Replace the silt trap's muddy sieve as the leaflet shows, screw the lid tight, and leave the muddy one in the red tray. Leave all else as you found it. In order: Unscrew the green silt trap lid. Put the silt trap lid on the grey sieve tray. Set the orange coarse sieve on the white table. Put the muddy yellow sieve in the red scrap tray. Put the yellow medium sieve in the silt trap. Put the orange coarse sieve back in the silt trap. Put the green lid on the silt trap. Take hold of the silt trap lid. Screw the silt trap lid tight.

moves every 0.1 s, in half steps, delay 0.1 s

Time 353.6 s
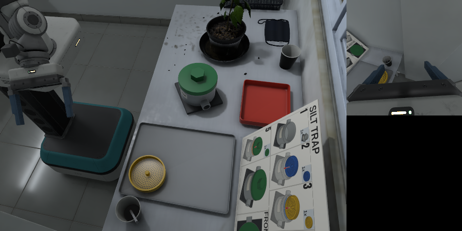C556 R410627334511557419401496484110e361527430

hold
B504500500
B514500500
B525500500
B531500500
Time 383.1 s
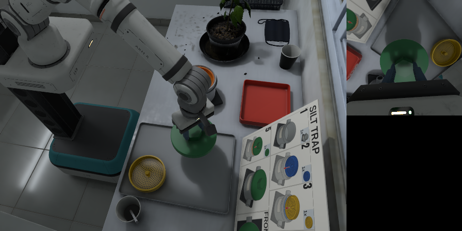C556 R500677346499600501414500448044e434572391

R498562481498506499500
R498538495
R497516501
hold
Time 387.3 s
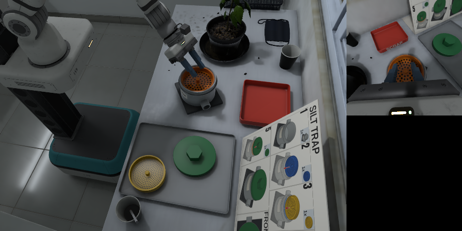C556 R509672407555572458439501421036e430550435

hold
hold
R500510500
R500524500
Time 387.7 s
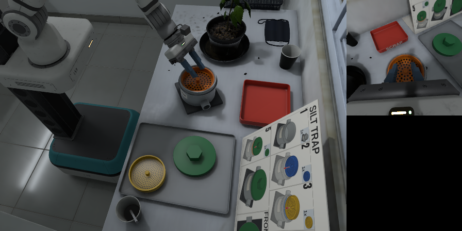C556 R509673407555572458439500421036e430550435

R500536500
R498542499
R498536499
R500526500
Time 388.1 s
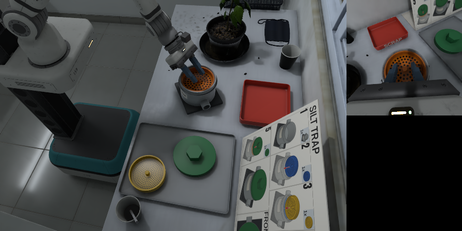C556 R509681407555572458439500421036e435555435

R500512500
hold
hold
R500498500498500499464
hold
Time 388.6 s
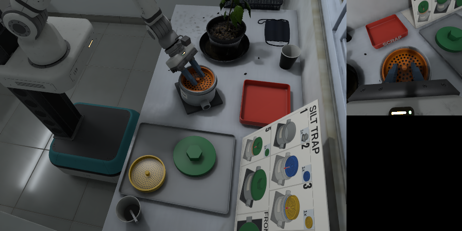C556 R509683407555572458439500421036e437557434

R500500500500500500500
hold
hold
hold
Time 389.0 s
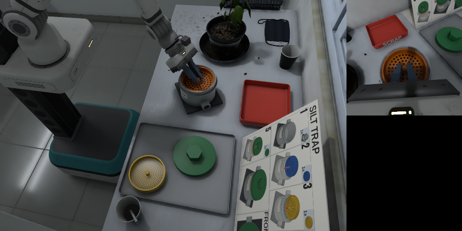C556 R509683407556571457439500421013e437557434

R500498500
R500488500
R500472500
R498452499
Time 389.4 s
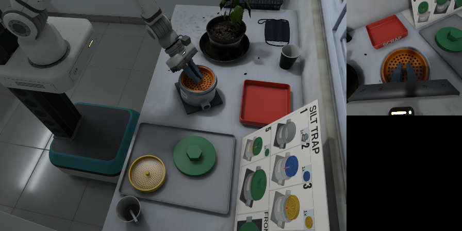C556 R509682407556571457439500421012e437557434

R498436499
R496420498
R493408496
R487398494500502500500
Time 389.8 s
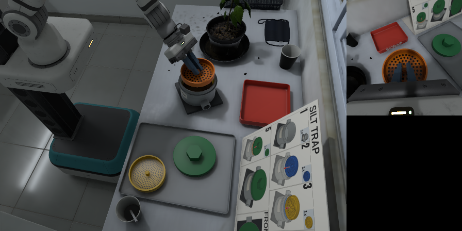C556 R508669407556571458439500421012e428548435

R481396488500504500500
R474396485500504500500
R467398481500506500500
R458404477500508500500
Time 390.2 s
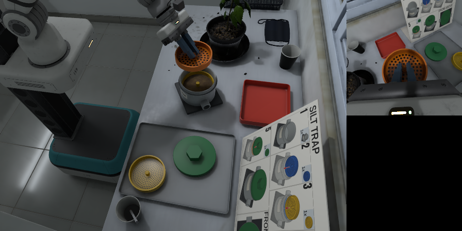C556 R505650405555571457438500422012e410537435

R449412473499508502500
R437434465499510502500
R428464460500512500500
R432516462500514500500
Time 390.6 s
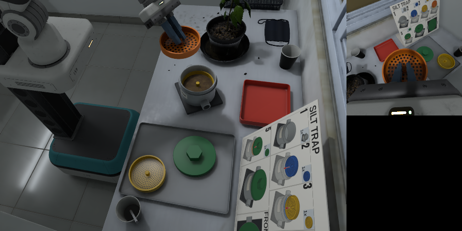C556 R493629399552572453433500426012e391529435

R441562466499512502500
R458592477499510502500
R470602485
R478604489500504500500
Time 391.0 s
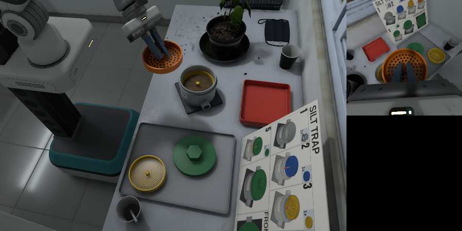C556 R480639392547572449427500432012e390529434

R482606491500504500500
R487606494
R490606497500502500500
R492606498
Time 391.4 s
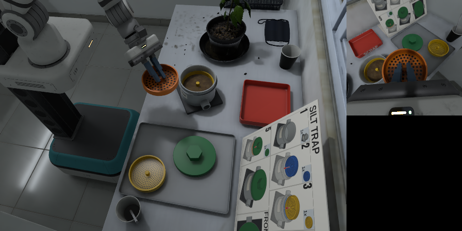C556 R477662390546572448425500434012e409537429

R494606499
R496598498
R498584499
R497560501
